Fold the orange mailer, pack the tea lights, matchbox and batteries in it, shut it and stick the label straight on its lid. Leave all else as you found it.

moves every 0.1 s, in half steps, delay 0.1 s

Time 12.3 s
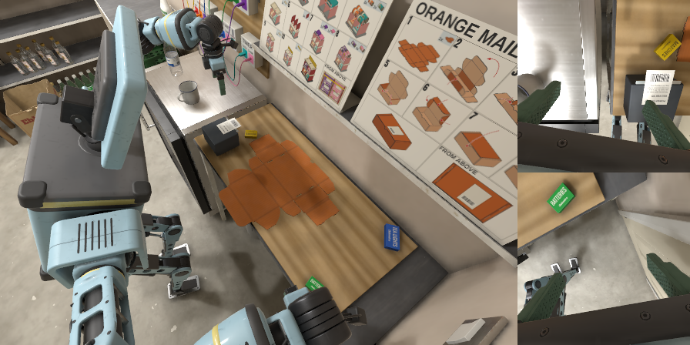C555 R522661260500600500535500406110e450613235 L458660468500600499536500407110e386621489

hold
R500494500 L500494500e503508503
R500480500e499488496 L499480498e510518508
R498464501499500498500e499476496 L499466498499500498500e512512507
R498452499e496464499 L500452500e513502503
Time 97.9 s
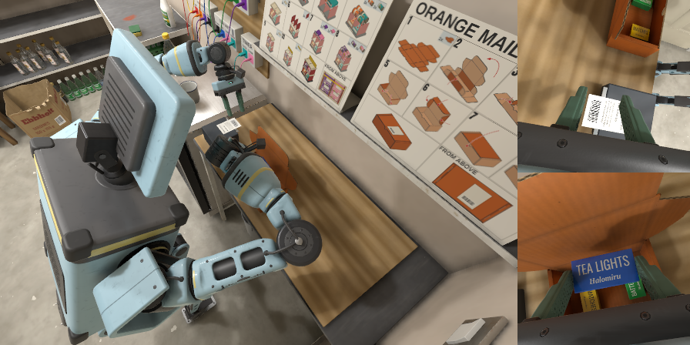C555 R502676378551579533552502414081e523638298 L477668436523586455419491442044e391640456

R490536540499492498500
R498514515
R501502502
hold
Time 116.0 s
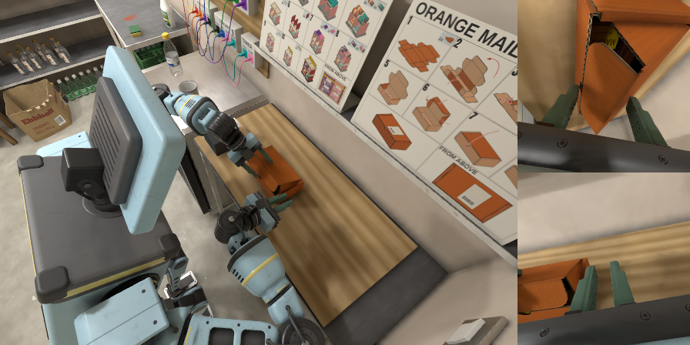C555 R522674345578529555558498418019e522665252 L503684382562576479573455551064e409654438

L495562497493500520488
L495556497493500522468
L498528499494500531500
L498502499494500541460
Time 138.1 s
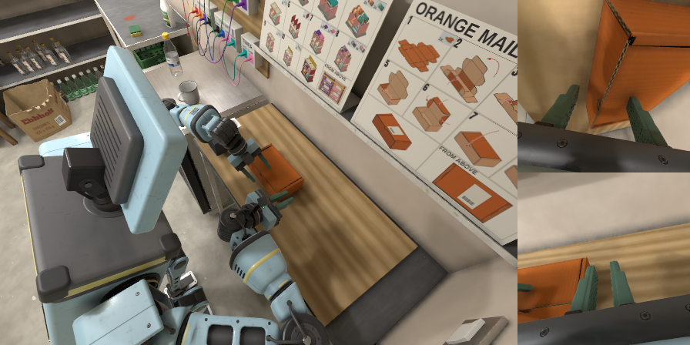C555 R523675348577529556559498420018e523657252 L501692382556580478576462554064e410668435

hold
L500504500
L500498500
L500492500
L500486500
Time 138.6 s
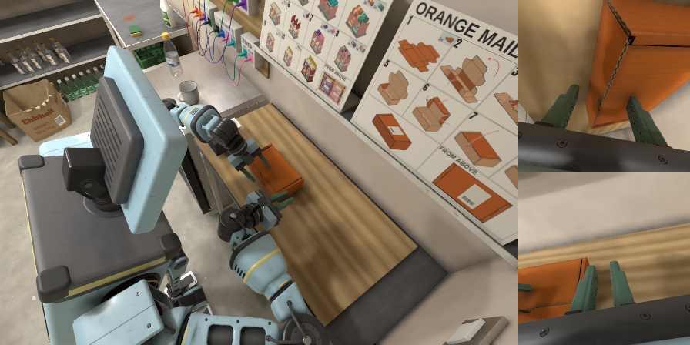C555 R523675348577529556559498420018e523657252 L501692382555580478576463553064e410668435

L500476500
L500468500
L500458500
L501452498e506470500
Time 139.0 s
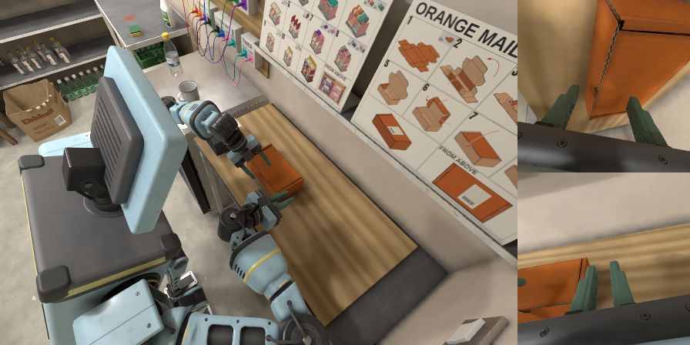C555 R523675348577529556559498420018e523657252 L501686382555581478576463554064e411665435

L500458500
L500468500
L500482500
hold
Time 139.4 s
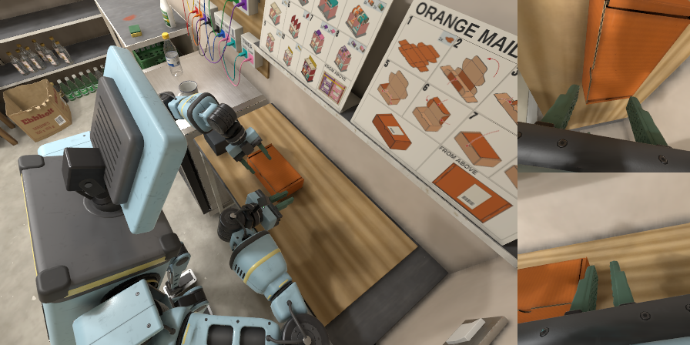C555 R523675348577529556559498420018e523657252 L501678382555580478576463553064e412660435

hold
hold
B503505500
B509513499
B514521498
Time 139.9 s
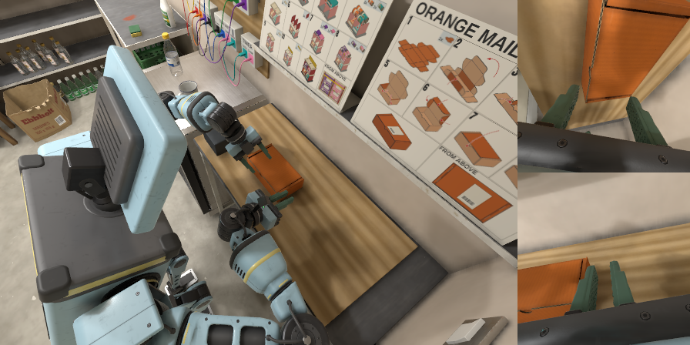C555 R523675349577529556559498419018e523657253 L501677382555581478576463553064e412660436

B516523498
B514520499
B509513500
hold
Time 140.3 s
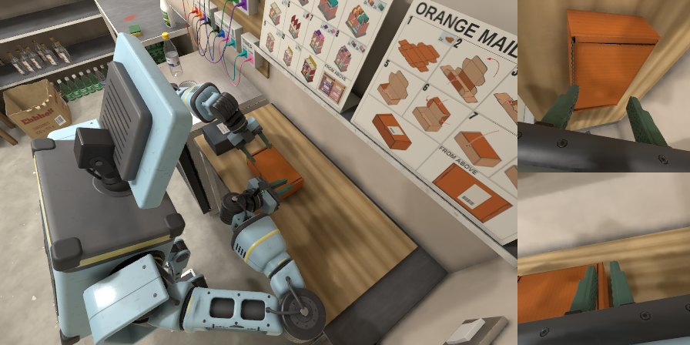C555 R524675360578529556559498419018e523657264 L502678394555580478576463553064e413660447

hold
hold
hold
hold
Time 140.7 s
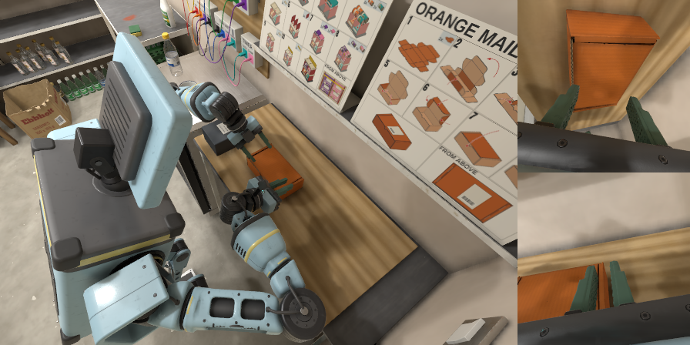C555 R524675360578529556559498419018e523657265 L502678394555580478576463553064e413660448

hold
hold
R487504528492482484500 L466490519500500508483
R472508561483462467500 L429482543501498518462
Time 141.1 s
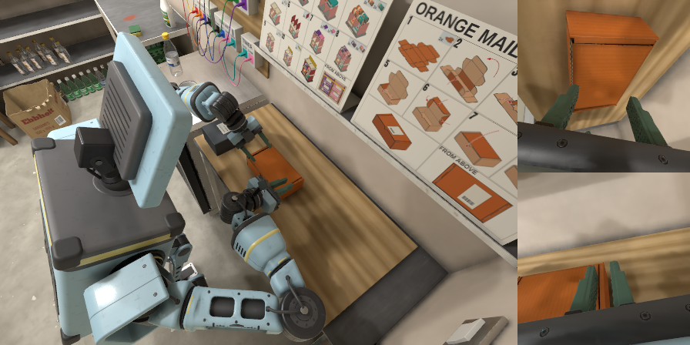C555 R524675361578529556559498419018e523657265 L502678394555580478576463553064e413660448

R458508575479450458500e502490516 L407476557500498525500
R449502573476446457500e502478514 L402474559501500527461
R443494567476444455500e501472510 L398472560501500527500
R436488564476444455500e500458516 L396472562501498527481
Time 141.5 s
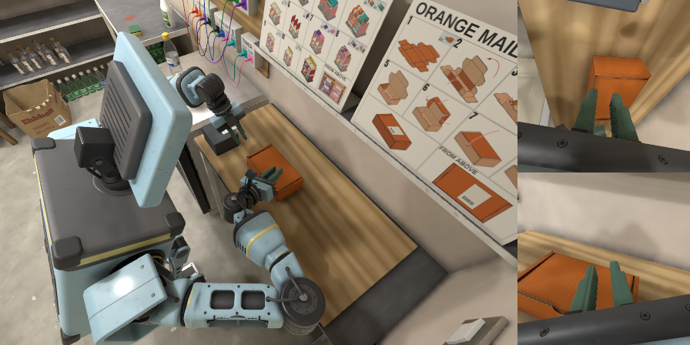C555 R514676377558518579579463451018e523655269 L481672407539589479581477554011e402655454

R432484563476444455500e498448523 L396472562501498529500
R430482564474442455500e497438528 L398474562501498529500e438474514
R437484568474442455500e491430536 L405474556500498525500e433468513
R445490574476444455500e484422550 L418478548500500523500e438466510
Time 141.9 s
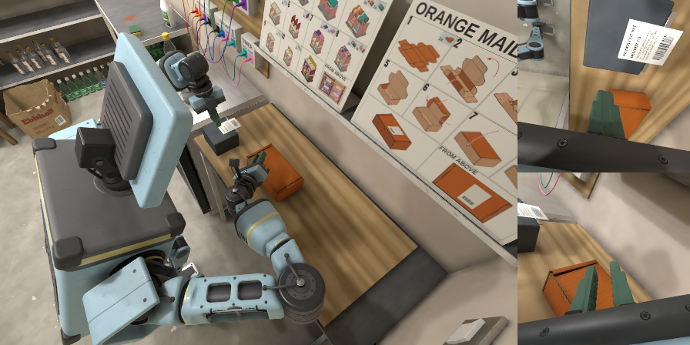C555 R499672391526519595571430495018e523644274 L458666420522596480583493555000e387651459

R452500579474444457500 L452488529500500515500
R461502582474442457500 L484494510
R471510578474442457500
R475516573474442457500
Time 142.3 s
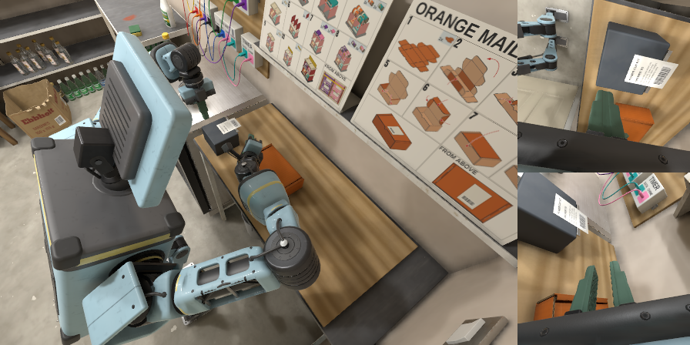C555 R489673409493534594537414534018e517627287 L449664425514597480583500555000e379646460

R477518564476442457500
R481520555477444459500
R486520543478450462500
R490516532482460470500
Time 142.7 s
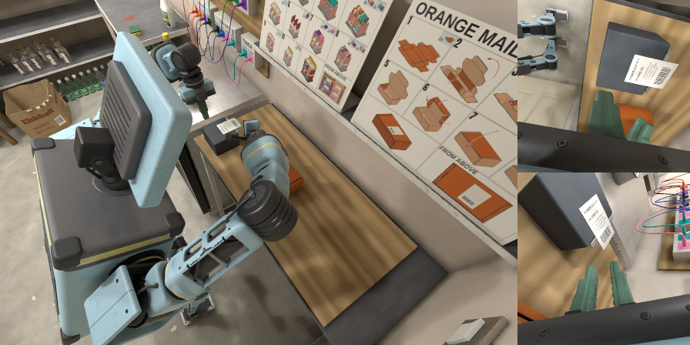C555 R485677422470556577489417555018e505615307 L449664425514597480583500555000e379646460

R492508517489478482500
hold
R500500500500500500500
hold
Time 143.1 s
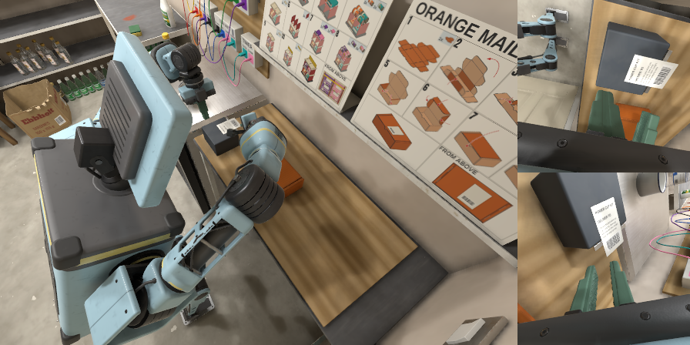C555 R483679426466564569471423558018e498614316 L449664425514597480583500555000e379646460

hold
R491520523505490503504
R482538544510482506505
R478542549515482509500
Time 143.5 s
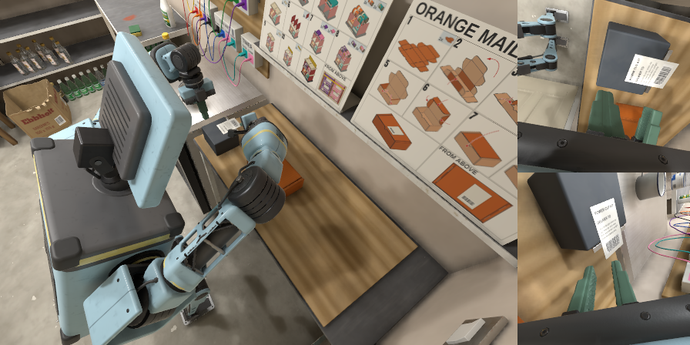C555 R482682429462562568470422554023e499618318 L449664425514597480583500555000e379646460

R475528546520486511500
R476516535520492513500
R482508525520498511500
R489502515517500510500
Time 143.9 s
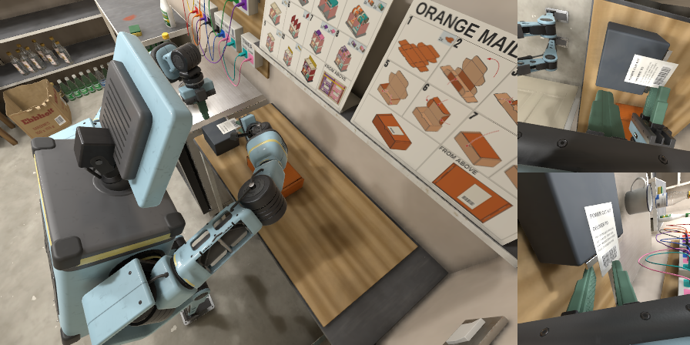C555 R477687438451549572473413540023e502636324 L449664425514597480583500555000e379646460

R494502508513500509497
hold
R498500501501502502497
R500498500
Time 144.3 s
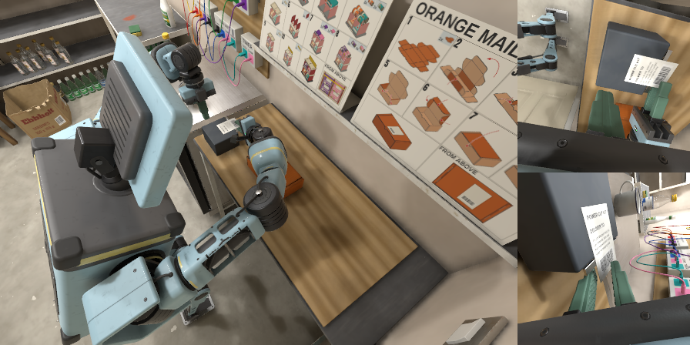C555 R476687440449541576477409534017e505644324 L450664425514597480583500555000e379646460

R500500500500500500497
hold
R500500500500500500497
hold
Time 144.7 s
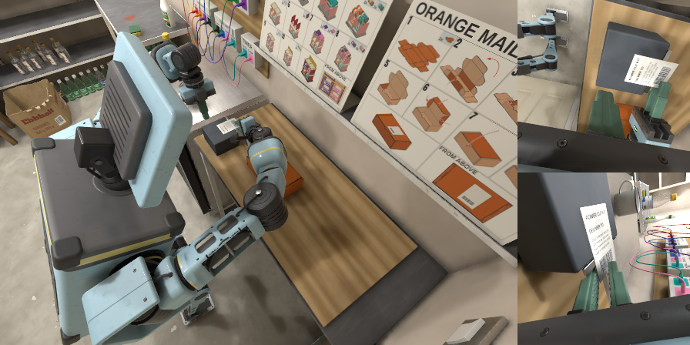C555 R476687440449540576478409534011e505644324 L450664425514597480583500555000e379646460

R500500500500500500497
hold
R500500500500500500497
hold
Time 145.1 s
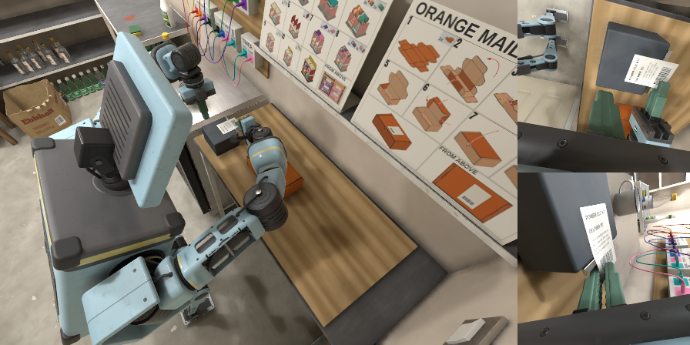C555 R476687440449540576478408534002e505644324 L449664425514597480583500555000e379646460

hold
R500500500
R500490500
R500478500
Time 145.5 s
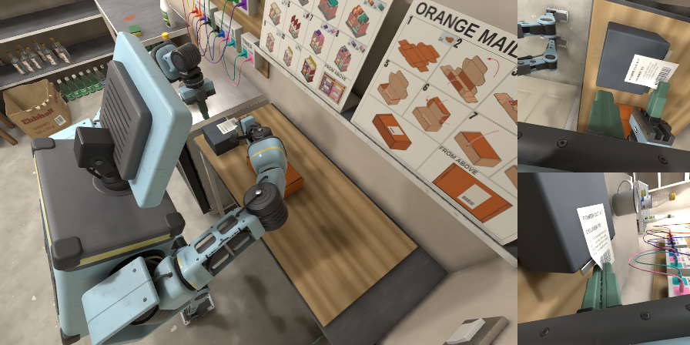C555 R476686440449540576478408534000e505643323 L449664425514597480583500555000e379646460

R497466497 L500500500
R488456487502500499500
R475454474502502499500
R452478452504506501500
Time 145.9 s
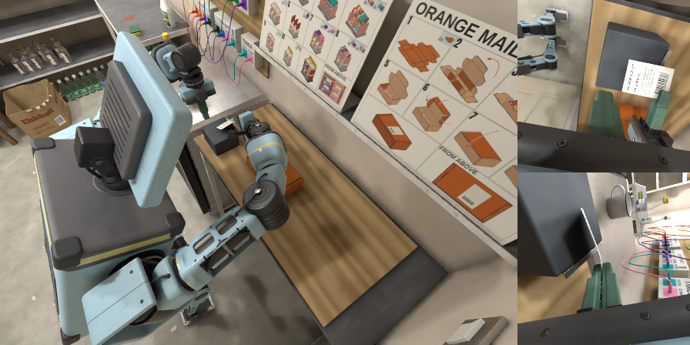C555 R475679438449540576478408533000e505638322 L450664425514597480583500555000e379646460

R435506434506508500500
R434510422508510500500
R439498415509512502500 L502500499
R466478410509510502500 L527504483e524484496
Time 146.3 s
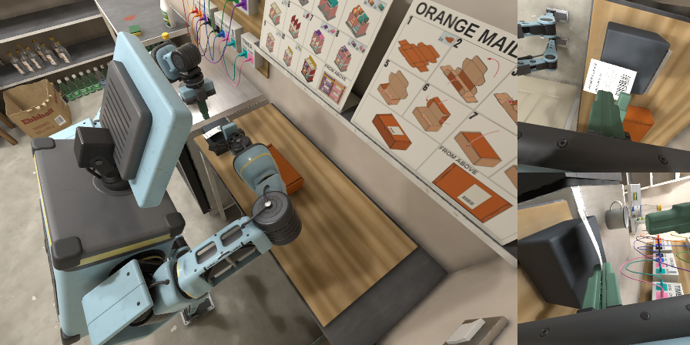C555 R463678425454537581480407531000e511633311 L450664425514597480583500555000e379646460

R502460406509508502500 L560508462
R541458411506506500500 L588510448e586482482
R565470417504504501500 L598514441500498500500e598486472
R577486422502500501500 L600512439e601490466
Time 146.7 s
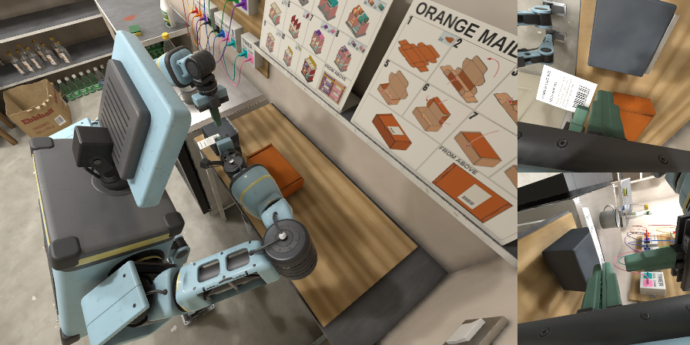C555 R464670402461531587483405526000e517628292 L464666417513597480583500555000e390643457

R581502423 L599512437502498499500e599490453
R584516426 L600512439e598488448
R585526428500496500500 L602510438499498498500
R589536436498494501500 L602512438499498498500
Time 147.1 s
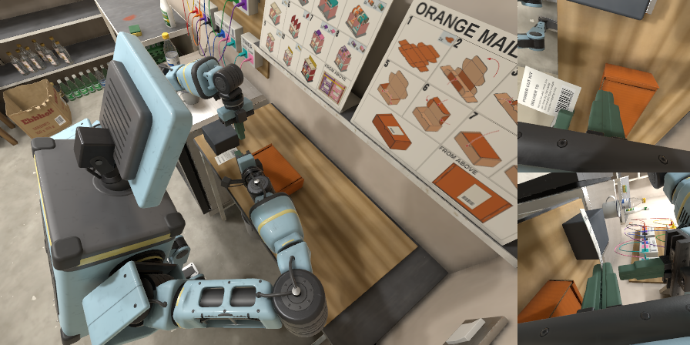C555 R480670388461530587483405525000e520633268 L483668405513597480583500556000e412641448

R591538445498494501500 L600514441
R598534464496492501500 L591512445
R604528487494488502500 L581510452499498498500
R600510519494488502500 L550506470
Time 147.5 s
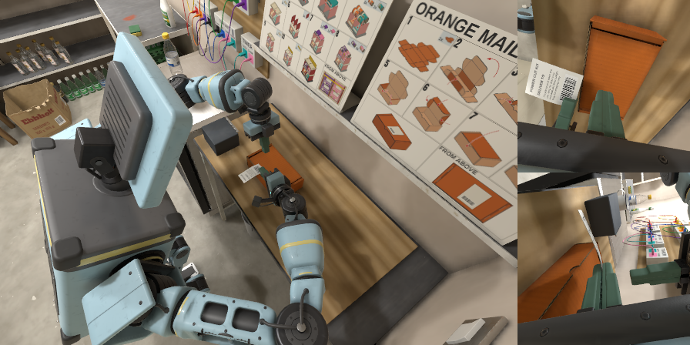C555 R504678376455531584482405526000e520642255 L507671390513597480582501557000e431640432

R593492546494488502500 L518502491
R574494555494490502500
R556510547496492501500e505510581
R532514527e500506549 Le498492501
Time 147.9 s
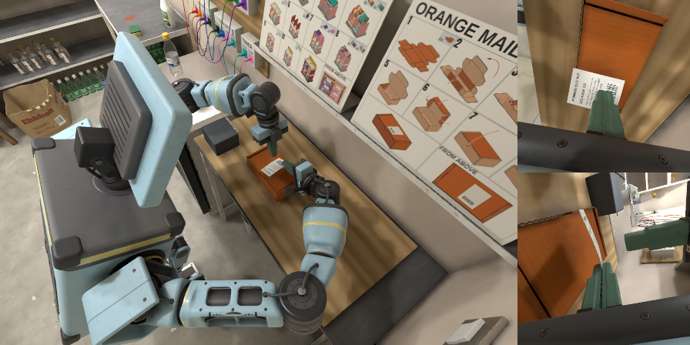C555 R521678383448533579481406528000e523645269 L512672388514597480582500558000e436640426

R513504509
hold
L498504501
R500502500 L501502502
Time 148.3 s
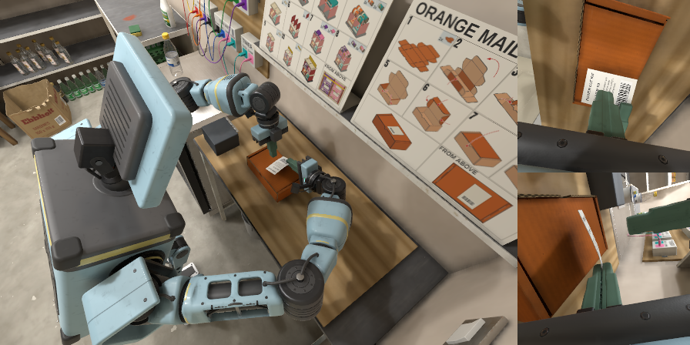C555 R525680387446534577481406528000e523646276 L512672388514597480582500558000e436639426

R498512494500502500500 L498520492
R497526488 L497542480
R499528490500502500500 L497556472
R501522496 L501560471
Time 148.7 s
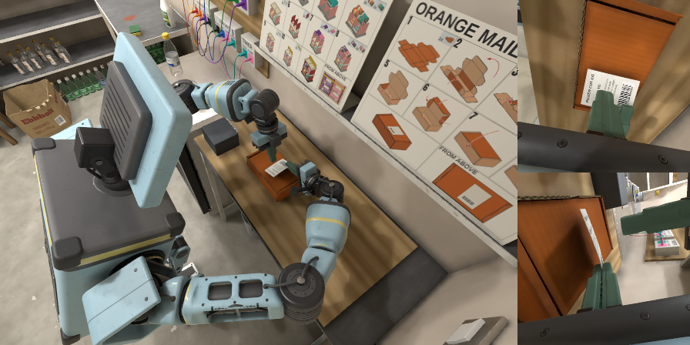C555 R524684386447534578481406528000e523647274 L511678385514597480582500558000e436642427

R500514500 L502554477
R500508500 L502544483
R498504501 L502534491
R500504500500500500513 L501526496
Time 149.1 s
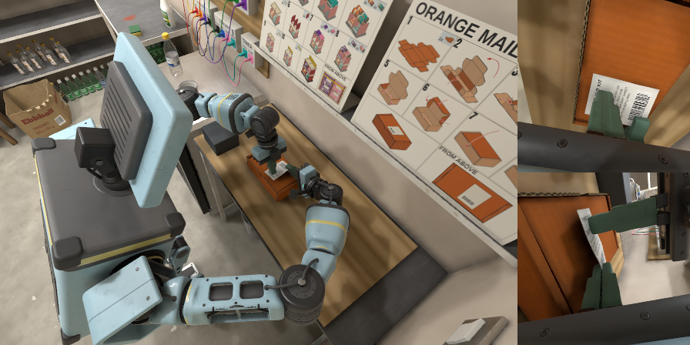C555 R525686385448534578481406528000e523649274 L512688381514597480582500558000e437648426

R500500500 L500516500
R500498500
R502498499
R503498497
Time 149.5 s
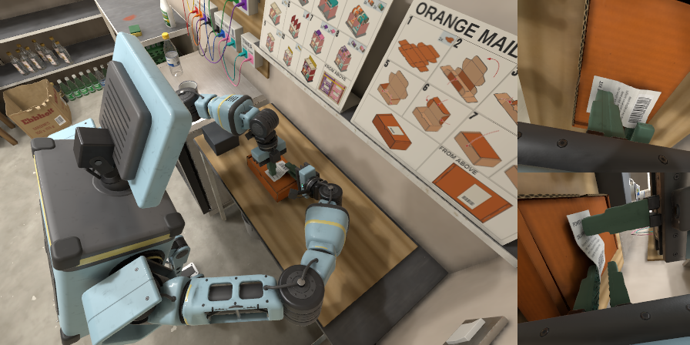C555 R524686385448534578481406528013e523649274 L512690380515597480582499558000e437649426

R511498487
R520498474
R529494461
R535490452500500500510 L500514500
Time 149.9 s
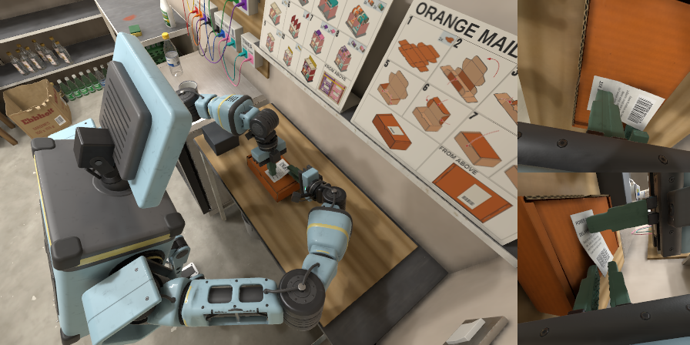C555 R526685382448534578481406528013e523649271 L512690380515597480582499558000e437650426

R537478445 L502504499
R537462445498500501508 L504492499
R534458450e494474470 L519488508
R528464456500500500500 L535492516
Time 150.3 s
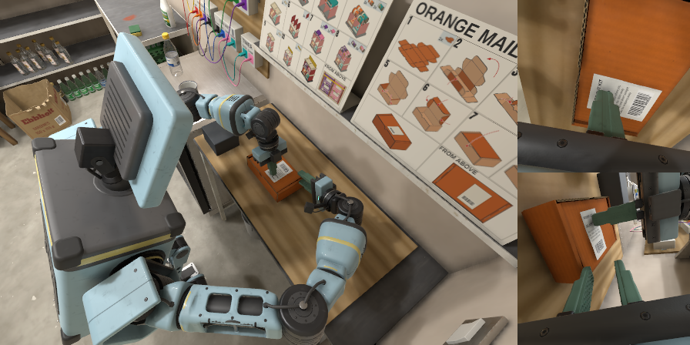C555 R535679369448534578481406529030e522647263 L513689380514597480582500558000e437649426

R518478473 L531508515
R508492490 L514522507
L503518503
hold
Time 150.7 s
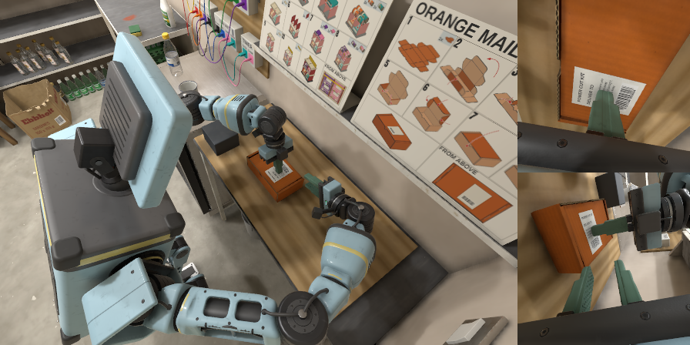C555 R538675364448534578481406528030e522644260 L517689382514597480582500558000e440649422

L501506502
L503494503
L518490514
L537492521
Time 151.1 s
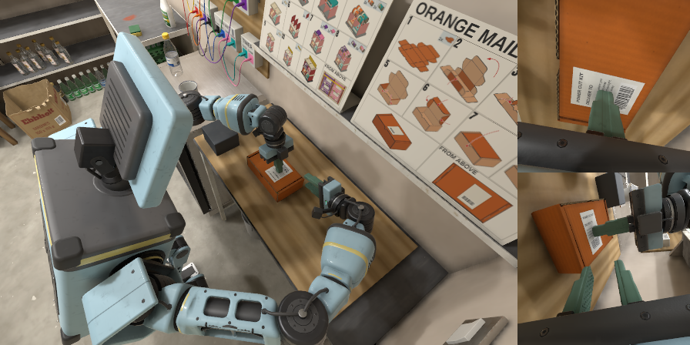C555 R538675364448534578481406528030e522644260 L518689383514597480582500558000e440649422

L531506517e516492473
L514520507
L503518503502500499500
hold
